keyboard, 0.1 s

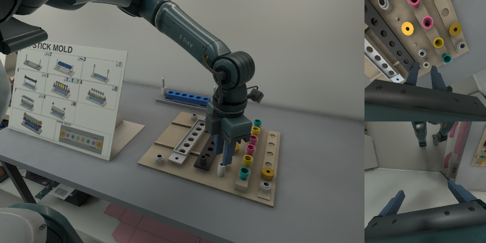R 61 -67 -117, 0 100 0, 8 0 100, 110. L 95 352 403, 0 100 1, 36 1 -93, 30. Base. Camera 425, 0 54 84, 100 0 0

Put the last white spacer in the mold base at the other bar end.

L> f1 s1
